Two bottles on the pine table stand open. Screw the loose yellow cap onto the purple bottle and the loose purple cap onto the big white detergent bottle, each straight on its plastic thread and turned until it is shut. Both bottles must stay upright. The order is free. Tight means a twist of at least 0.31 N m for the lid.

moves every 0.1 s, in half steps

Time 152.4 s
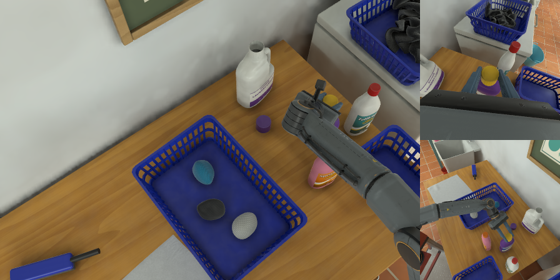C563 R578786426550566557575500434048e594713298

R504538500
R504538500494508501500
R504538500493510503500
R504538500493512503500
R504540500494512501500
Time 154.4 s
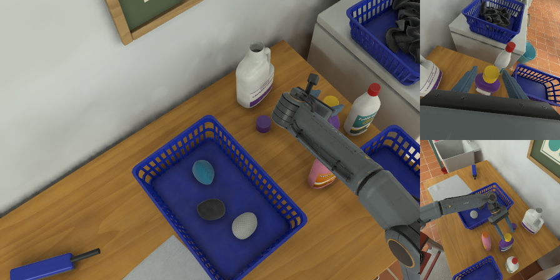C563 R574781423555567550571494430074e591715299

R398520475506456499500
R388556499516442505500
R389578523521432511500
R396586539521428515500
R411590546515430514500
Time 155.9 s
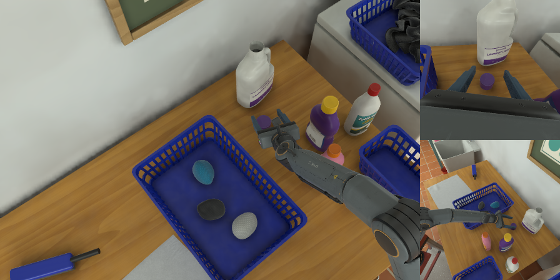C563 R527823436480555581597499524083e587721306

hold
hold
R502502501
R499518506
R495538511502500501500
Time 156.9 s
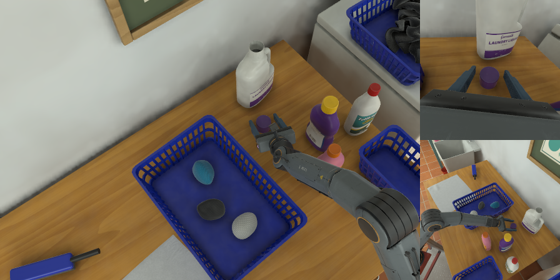C563 R526841441479553582597500525083e582731315

R497534512502500501460
R499520506500500500460
R499508502500500500460
hold
R500500500500500500460
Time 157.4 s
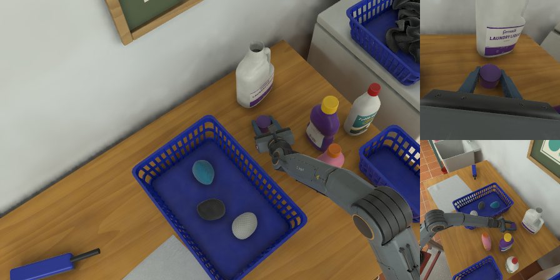C563 R525845442479553582597500525057e581735318

R501500498500500500490
R501496498500500500490
R501478498500498500490
R501452498
R502424501500500500500
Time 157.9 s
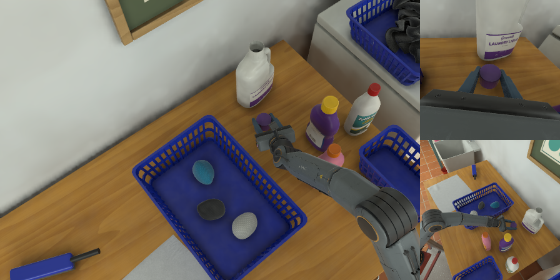C563 R525840442478553582597500526057e582732316

R503404507500504500500
R503396514500510500500
R501396517498514499500
R499392521498514499500
R498382527500514500500
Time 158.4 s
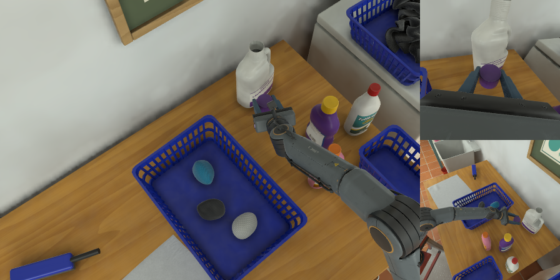C563 R526813446485553583598500518057e586724308

R491378530500506500500
R481380531500492500500
R481394531500480500500
R482420529500474500500
R486438527500472500500
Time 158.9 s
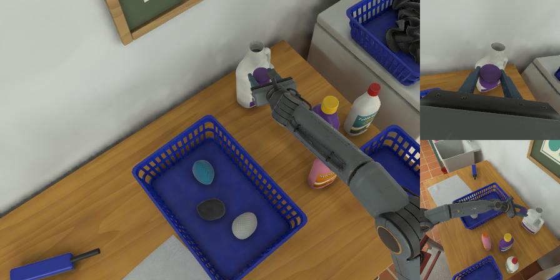C563 R521783455476553581596500528057e589721307

R489450526500472500500
R493456526500472500500
R496460530500472500500
R497458536502470501500
R495458542502468501500
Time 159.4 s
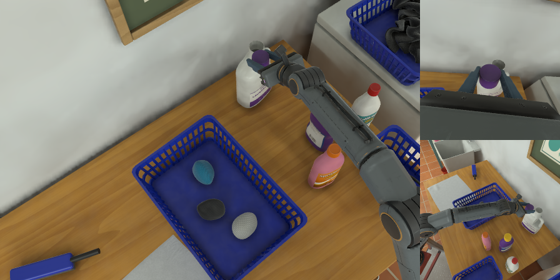C563 R520771463457553573586500551057e593725314

R496458552502468501500
R497464562500472500500
R499478558500480500500
R499494547502490501500
R497500531
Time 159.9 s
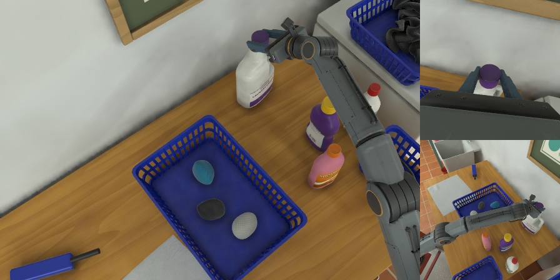C563 R520766476445554564575500566057e594744332

R499502521
hold
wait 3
R500500500
hold
hold
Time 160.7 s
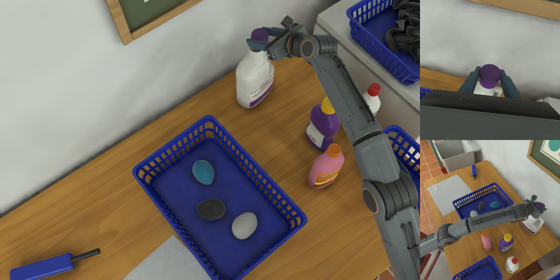C563 R520766478445553564576500566057e593749335

R496500502507498507500
R492500505517498515500
R494502506521500520500
R495508504522500521500
R500518504518500516500
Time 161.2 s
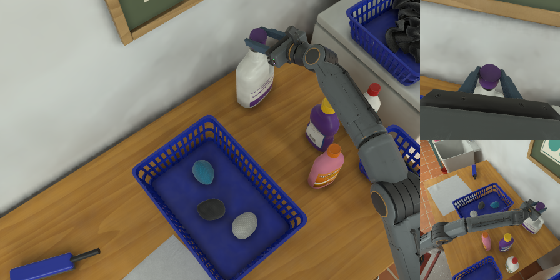C563 R518767479438537570575500566057e596740330

R502524504514502511500
R500524500
R498516499
R497508501
R495506504498500499500
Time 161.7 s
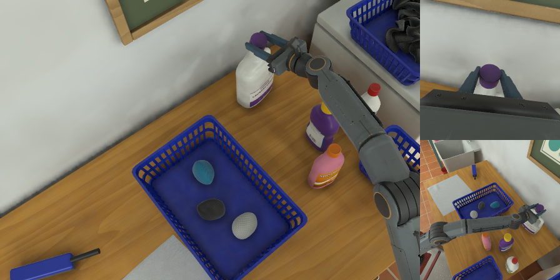C563 R518772480437529572576500565057e596739329

R494504506491500495500
R491506506487498490500
R491510506483498485500
R494512506480500483500
R498512503483502485500
